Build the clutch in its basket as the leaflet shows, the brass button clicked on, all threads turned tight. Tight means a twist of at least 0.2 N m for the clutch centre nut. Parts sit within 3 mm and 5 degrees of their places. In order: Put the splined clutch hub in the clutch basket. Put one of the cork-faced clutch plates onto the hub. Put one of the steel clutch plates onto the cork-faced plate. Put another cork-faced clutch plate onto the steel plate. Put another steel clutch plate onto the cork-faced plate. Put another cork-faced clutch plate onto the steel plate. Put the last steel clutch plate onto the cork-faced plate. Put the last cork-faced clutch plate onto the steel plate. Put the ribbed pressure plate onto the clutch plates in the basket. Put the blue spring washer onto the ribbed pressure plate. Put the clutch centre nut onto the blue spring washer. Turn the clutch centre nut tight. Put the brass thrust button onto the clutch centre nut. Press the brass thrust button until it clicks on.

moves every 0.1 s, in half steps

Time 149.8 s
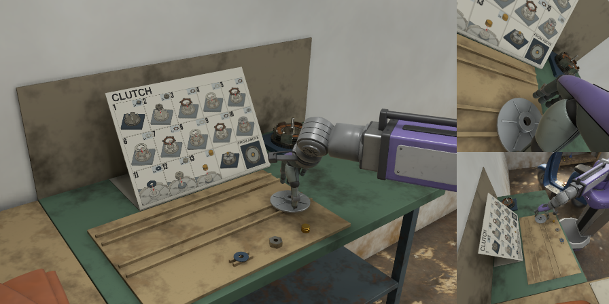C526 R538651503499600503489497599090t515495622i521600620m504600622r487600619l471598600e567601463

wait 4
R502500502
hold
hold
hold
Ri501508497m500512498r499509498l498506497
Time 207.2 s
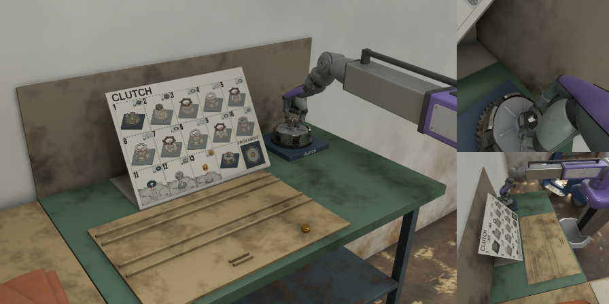C526 R550644597500600500429500571011t515526622i515568623m506536587r492531578l482532570e584593558

Rt500505500i500502500
Rt500502500i500504500
Rt501512496i501490498m500499498r500499498l501500499
Rt502525490i503476494m500498496r500499496l501499496
Rt504533484i505468489m500498496l502499496
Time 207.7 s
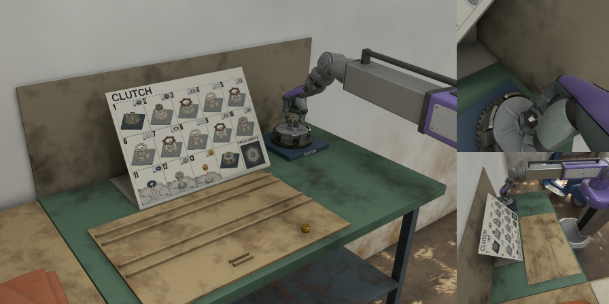C526 R550644597500600499429500571006t515529622i516566622m506535585r492531576l482531568e584594558

Rm500498496r500499496l502499496
Rm500498496r500499496l502500496
Rm500498496r500499496l501499496
Rm500499496r500499496l501499496
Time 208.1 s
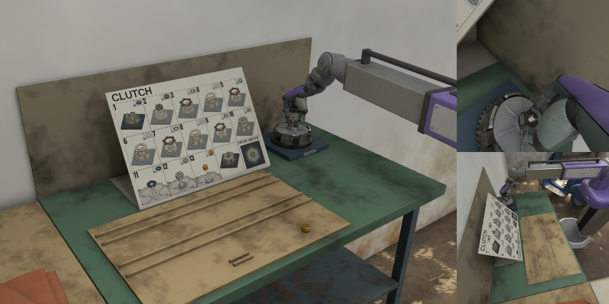C526 R550644597500600500429500571004t515530622i515565622m506533580r492529572l484530562e584594558

Rm500499496r500499496l500499496
Rm500499496r500499496
R502498500500516500500m500499496r500499496
R502498500500538500500m500499496r500499496l501501499
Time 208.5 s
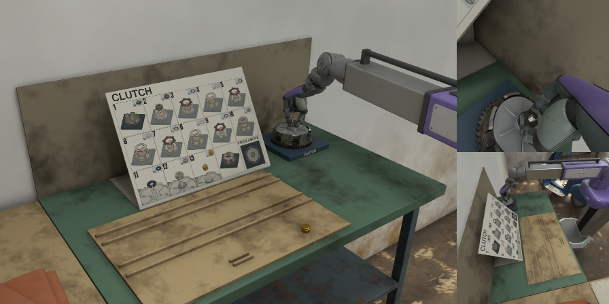C526 R550644597500600499434500575004t516530622i515565622m507532575r492528568l483530559e584594557

R502498500502556500500
R502498500502562500500m500500497r500500497l500501499
R502498500500562500500
R502498500500564500500
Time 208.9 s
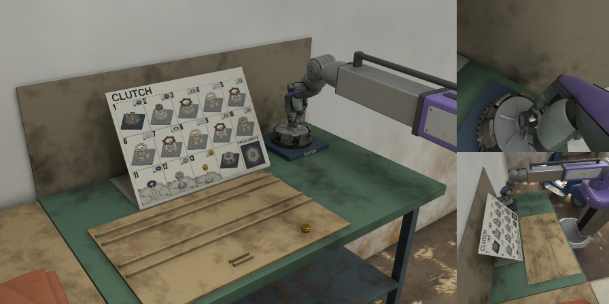C526 R550644597499600499468500595004t515530621i515566622m507532572r492528565l483531557e577594551

R502498502500564500500i505470489m500501498r500501498
R504498500500562498500
R504496502500562498500
R502498500500562498500
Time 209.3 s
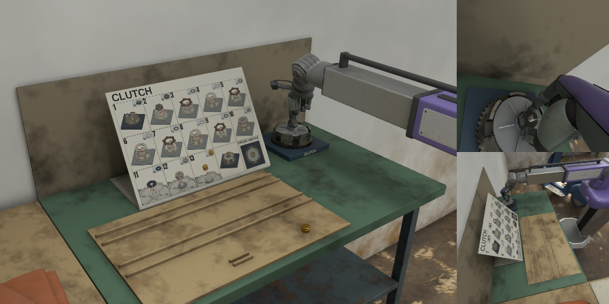C526 R551644597500600500509500600004t514530621i518565622m507533570r492529565l483531557e568594548

R502498500502550500500
R504496500
R504496500500508500500
hold
Rt508532485r499500498l501500500
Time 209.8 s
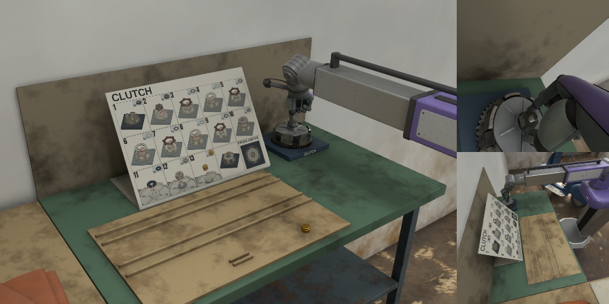C526 R550644597500600500526500597004t513530621i518565622m507533570r492529565l483531557e562594548

R504498502500504500500
R504498500498524500500
R504498500498546500500
R504498500500558500500
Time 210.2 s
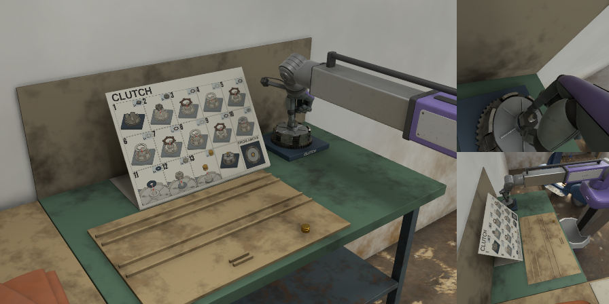C526 R551644597499600500540500592004t514530622i518565622m507533570r492529564l483531556e558594550

R504498500500560498500t508532484i502471489l500500501
R504498500500562498500
R504498500498558500500
R504498500500536500500
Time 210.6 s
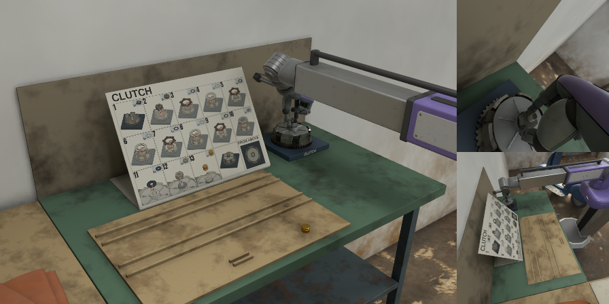C526 R551644597500600500572500569004t516530622i518565622m507533570r492528564l482531557e549594555

hold
hold
R504496502498500500500t507531486i503472490
Rt503516495i500486497r500500499
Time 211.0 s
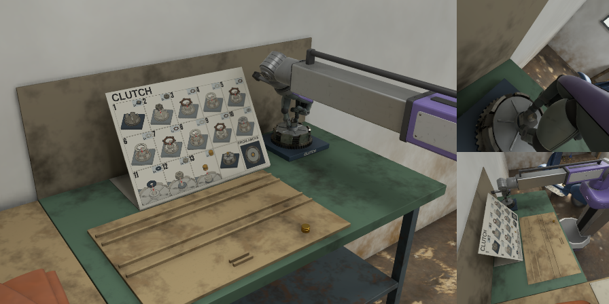C526 R551644597500600500576500564005t517529622i516565622m507533570r492528564l482531557e548594556

Rt499500500i501500500r501500500l500499500
R504498500t498500500i501501500r499500500l499500500
Rt499500499r499500500l500501500
Rt499501499i501501500l500501500
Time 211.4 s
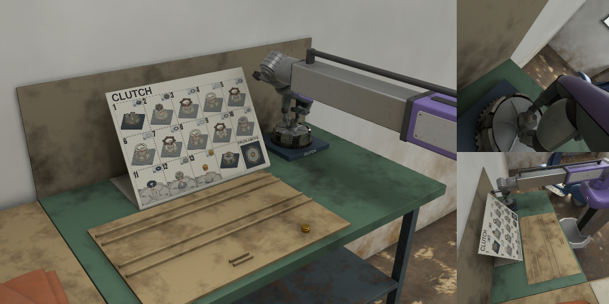C526 R551644597500600500577500564008t517526622i516567623m507533570r491528564l482531556e548593557

Rt499500499i501502500l501500500
Rt499496499i501506500m500500502r500500501l501500501
Rt499492500i499508501m500501508r500500503l500500505
Rt499493500m500502509r500502509l500500507
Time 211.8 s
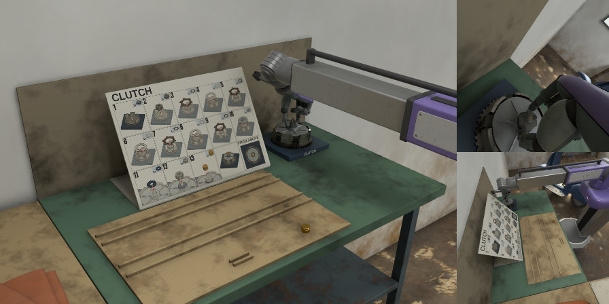C526 R551644597500600500576500564017t516521622i517574623m507533575r491528567l482531559e548593557

Rt499497500i498503500m500502509l500501510
Rt500501500m500502508r500501505l501501505
Ri499499499m500501503r500501503
Rm500501503r500501503l500501502
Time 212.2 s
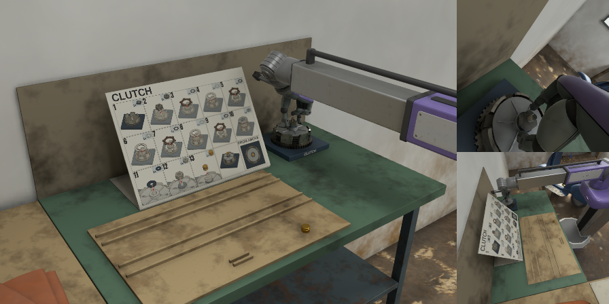C526 R551644597500600500576500564019t515521622i515574623m507535583r491530574l482532565e548593556

Ri500499500m499501503r500501503
Rr500501503l500501505
R502496500500492500500
R502498500500460500500r500500501
R502498500500424500500
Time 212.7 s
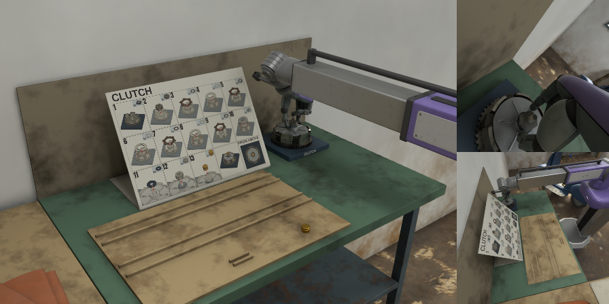C526 R551644597500600499570500571019t515521622i515574623m506536586r491532578l482532570e549593555

R504498498500404502500l500500501
R504496500500398502500
R502496500502398502500
R502496500502398502500
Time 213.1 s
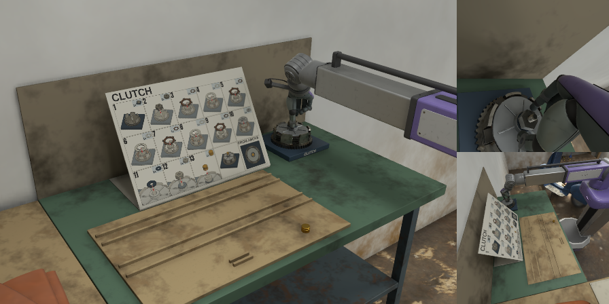C526 R551644597501600499513501599019t515521622i516574623m506536586r491531579l482532570e565593549

R500498498500398502500
R502498500500398502500
R502496500500398504500
R502496498500398504500
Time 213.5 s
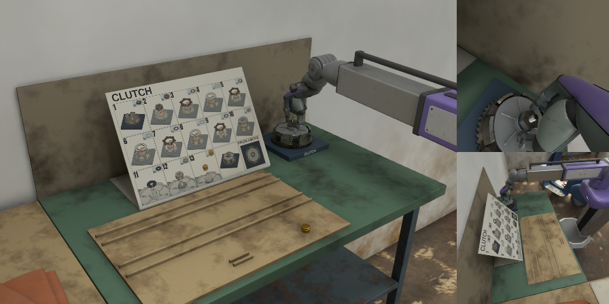C526 R550644597501600499448501585019t515521622i516574623m506536586r491531579l482532570e580594554

R502496498500396504500
R502496498500404502500
R502496500500438502500
hold
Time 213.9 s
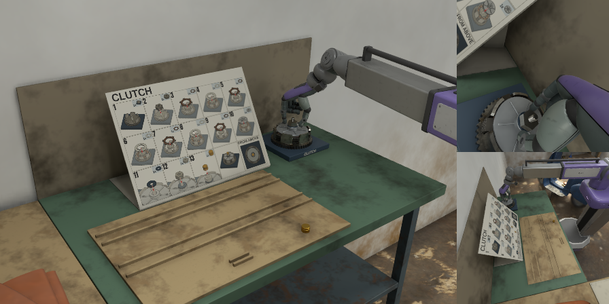C526 R550644597501600501409500541019t515521622i516574623m506536586r491531579l482532570e587593566

hold
hold
Ri500501500
Rt500503500i500497500
Rt500504500i500496500
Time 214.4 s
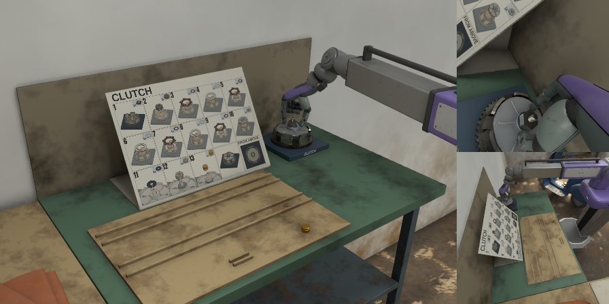C526 R550644597500600500408500540017t515522622i516573623m506536586r491531579l482532570e588594566

hold
Rt499504500i499496500
Ri500496500
Rt500503501i500495500
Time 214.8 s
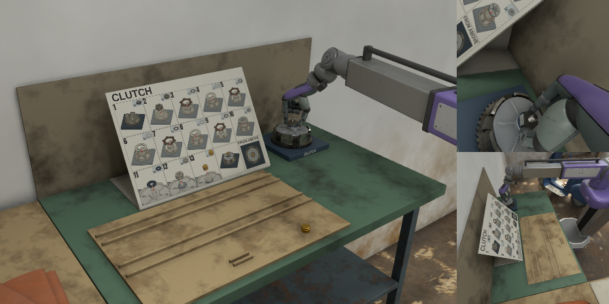C526 R550644597500600500408500540011t515526622i515568623m506536586r491531579l482532570e588594566

Rt500503500i500495499
Rt501504500i500499500
Rt501507498i501492499r500500499
Rt502520493i503479495m501499497r500499496l501499497
Rt504530486i506467488m501498496l501499496
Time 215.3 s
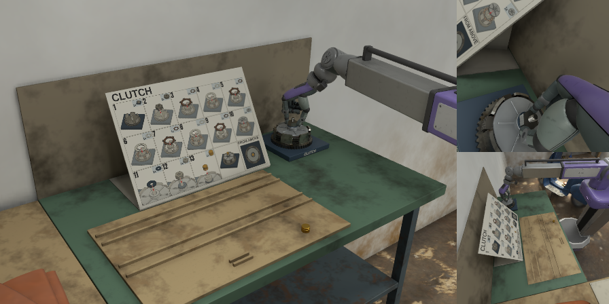C526 R550644597500600500408500540007t515529622i515565623m506536585r491531577l482532569e588594566

Rt504532485i506465487m501498496r500499496l502499496
Rt504533485i507465486m500498496r500499496l502500496
Rm500498496r500499496l502500496
Rt504533484m500499496r500499496l501499496
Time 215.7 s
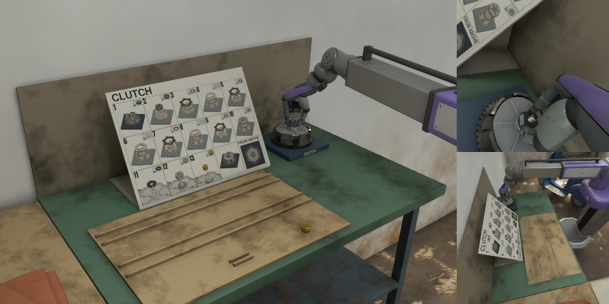C526 R550644597500600500408500540005t515529622i515565623m507533580r492530573l484531563e588594566

Rm500499496r500499496l500499496
Rm500499496r500499496l500499496
R502496500500504500500m500499496r500499496
R502498500500526500500m500499496r500499496l500500498
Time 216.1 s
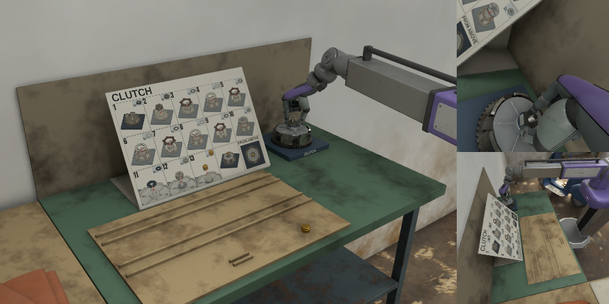C526 R550644597500600500409500541004t515529622i515565623m507532575r492529568l484530559e588594566

R502498500500546500500m500500496r500500496
R504498500500560500500
R504498500500562500500m500500497r500500497l500501499
R504496500500564500500
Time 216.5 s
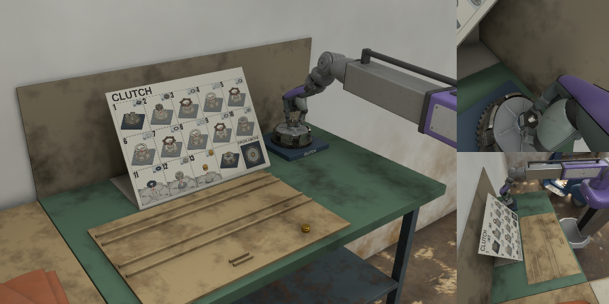C526 R550644597500600499431500573004t514529622i515565623m507532571r492528566l483531557e584594559

R504496500502564500500
R504496500502564500500r500501497
R504498500502562500500
R504498500500562500500
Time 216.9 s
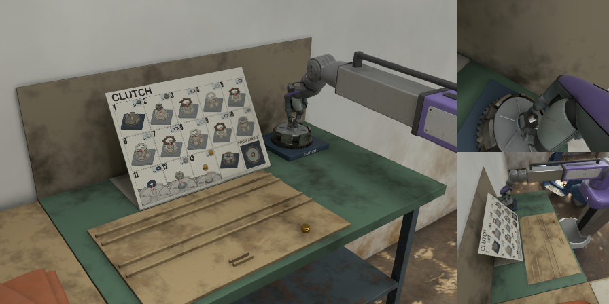C526 R550644597500600500467500594004t513529622i515565623m507532570r492529564l483531556e577594551

R504496500500558500500
R504496500500538500500
hold
R506496499500504500500
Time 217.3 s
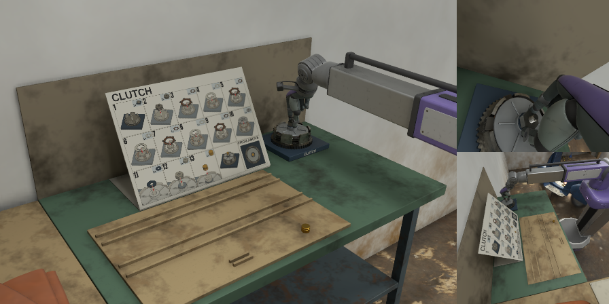C526 R550644597499600500488500599004t512529622i515564623m507532570r492529564l483531556e571594549

Rt509533484l501500501
hold
hold
hold
